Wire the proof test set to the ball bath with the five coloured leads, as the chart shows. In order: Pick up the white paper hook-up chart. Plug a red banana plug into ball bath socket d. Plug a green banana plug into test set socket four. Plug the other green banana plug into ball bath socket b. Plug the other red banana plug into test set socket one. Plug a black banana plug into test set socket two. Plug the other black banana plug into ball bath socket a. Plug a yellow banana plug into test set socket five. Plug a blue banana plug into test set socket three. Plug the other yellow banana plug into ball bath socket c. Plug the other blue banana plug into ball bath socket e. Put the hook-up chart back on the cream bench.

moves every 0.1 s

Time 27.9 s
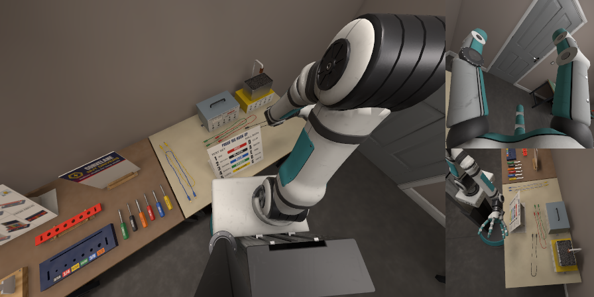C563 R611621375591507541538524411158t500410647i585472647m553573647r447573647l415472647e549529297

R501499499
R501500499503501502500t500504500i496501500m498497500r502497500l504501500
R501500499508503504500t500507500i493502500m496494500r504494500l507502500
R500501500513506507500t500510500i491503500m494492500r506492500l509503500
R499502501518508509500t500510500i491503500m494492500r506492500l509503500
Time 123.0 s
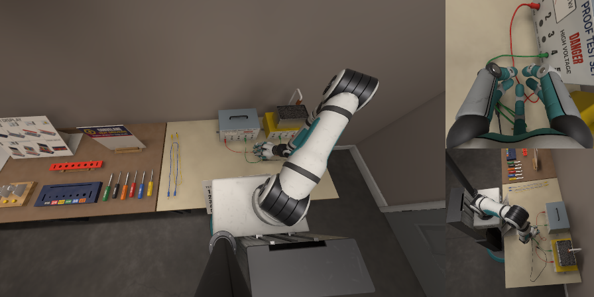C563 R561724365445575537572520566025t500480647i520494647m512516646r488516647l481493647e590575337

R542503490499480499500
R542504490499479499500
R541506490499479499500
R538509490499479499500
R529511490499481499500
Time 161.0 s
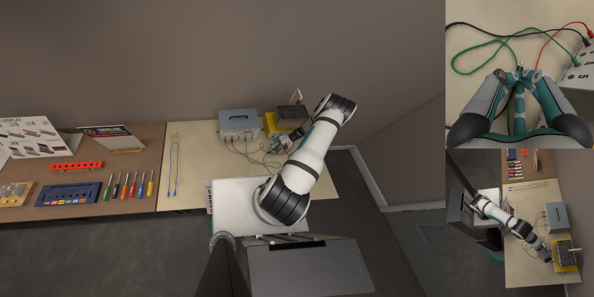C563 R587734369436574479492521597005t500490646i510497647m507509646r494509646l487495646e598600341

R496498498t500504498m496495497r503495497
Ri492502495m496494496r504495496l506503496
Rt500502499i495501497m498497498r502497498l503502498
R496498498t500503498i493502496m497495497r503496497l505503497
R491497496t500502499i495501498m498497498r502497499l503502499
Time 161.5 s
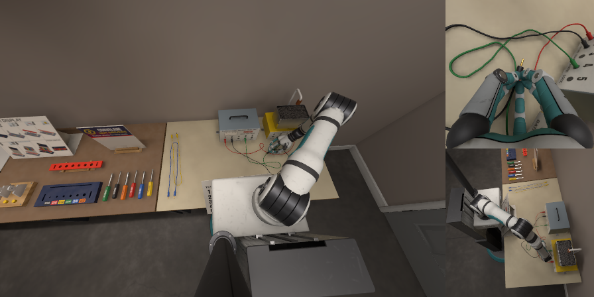C563 R586733369435573479492522597005t500491646i510497646m506509646r494509646l487495646e597599341

R484496494
R478496493
R472498491i495501497r502497498l503502498
R469501489t500499500i500500499m500499500r500499500l503502500
R469504489
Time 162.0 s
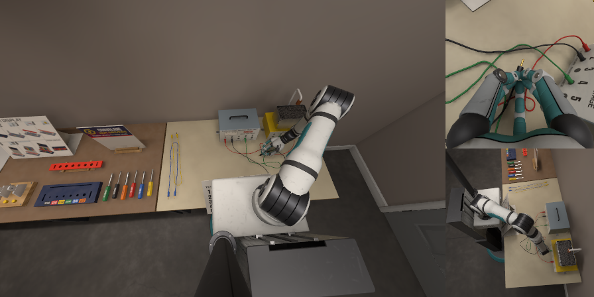C563 R572733365436573479492521597007t500489646i511497647m507509647r493509647l487495647e592594343

R471507490i499500500l504502500
R477510492m499499500r501499500l503502499
R483512493501499501500t500501500l503502499
R490511496
R495510497
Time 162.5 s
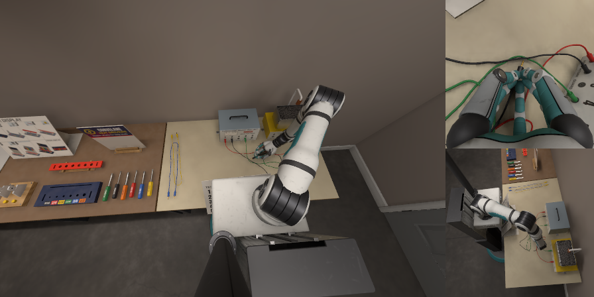C563 R562739361435573479491521597008t500489647i512496648m507510647r493510648l488495648e588596346

R498507499
R499504499
hold
hold
hold
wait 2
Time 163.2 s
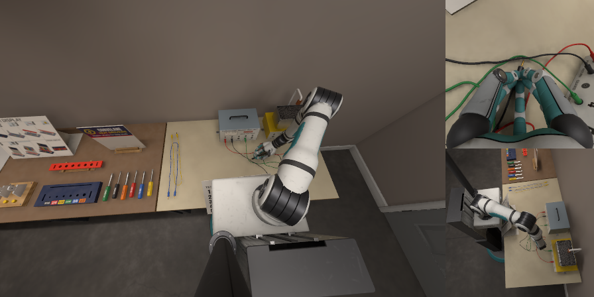C563 R562741361435573479491521597008t500489647i512496648m507510647r493510648l488495648e588598347

hold
R501500499
hold
R500499499
hold
hold
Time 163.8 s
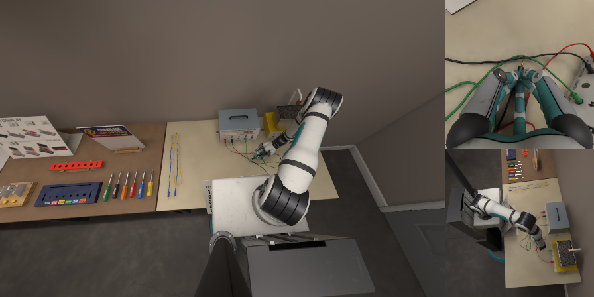C563 R562741361435573479491521597008t500489647i512496648m507510647r493510648l488496648e588598347

R499499500499501500500t500499500i500500499m500500499r499500499l500501499
Rt500495500i504499499m502503499r497503499l497500499
R499499499t500492500i507498499m504506499r495506499l494498499
R499498499t500490500i509497500m506508500r494508500l490497499
R500495499t500490500i510497500m506509500r494509500l490497500
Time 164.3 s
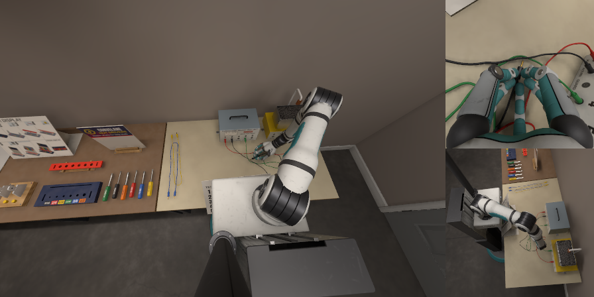C563 R562741361435573479492522597021t500481647i517495646m511514646r489515646l483494646e588598347

R501492499
R502489500
R504487501i502499500
R507488502
R510490502
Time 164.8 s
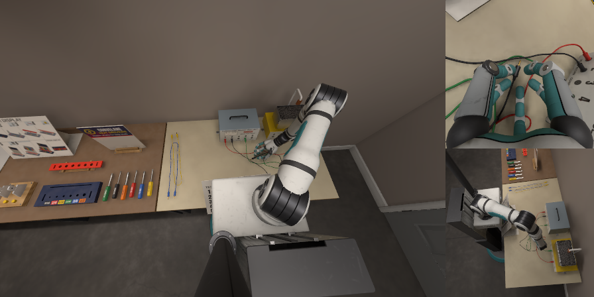C563 R564735362435573479492521597035t500475647i524492646m515521646r485521646l476492647e588594346

R513493503
R514497503
R512500503
R509500502
R505500501
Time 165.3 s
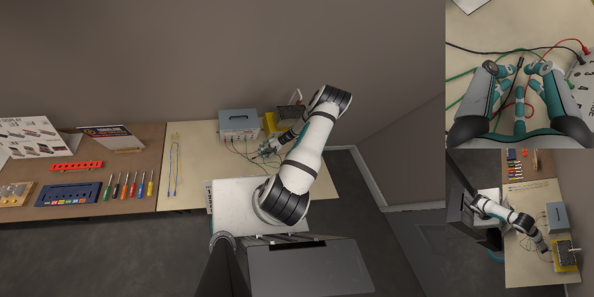C563 R570734364435573479492522597035t500475647i524492646m515521646r485521646l476492647e591594344

hold
hold
hold
R491503496500496499500t500504500i497501500m498498500r502497500l504501500
R482506494501493499500t500505500i496501500m497496500r502496500l505501500
